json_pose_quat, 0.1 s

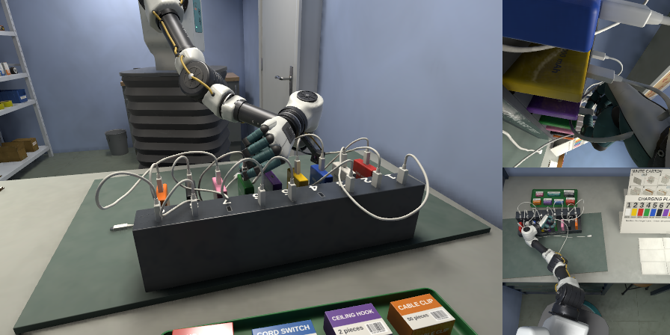R 321 -665 131, -82 -36 -45, 31 -93 18, 0, tips 14 37 104, 18 57 108, 7 45 63, -10 43 56, -22 41 51. Base. Camera 414 -1141 347, -13 91 -39, 99 13 -2
{"arm": {"position": [0.321, -0.665, 0.131], "rotation": [0.159, 0.847, 0.087, -0.500], "gripper": 0.000, "thumb": [0.014, 0.037, 0.104], "index": [0.018, 0.057, 0.108], "middle": [0.007, 0.045, 0.063], "ring": [-0.010, 0.043, 0.056], "little": [-0.022, 0.041, 0.051]}, "base": [0.000, 0.000, 0.000]}

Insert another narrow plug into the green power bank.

{"arm": {"position": [0.320, -0.664, 0.128], "rotation": [0.157, 0.846, 0.089, -0.503], "gripper": 0.001, "thumb": [0.014, 0.034, 0.104], "index": [0.018, 0.060, 0.108], "middle": [0.007, 0.045, 0.062], "ring": [-0.010, 0.043, 0.057], "little": [-0.021, 0.041, 0.051]}}
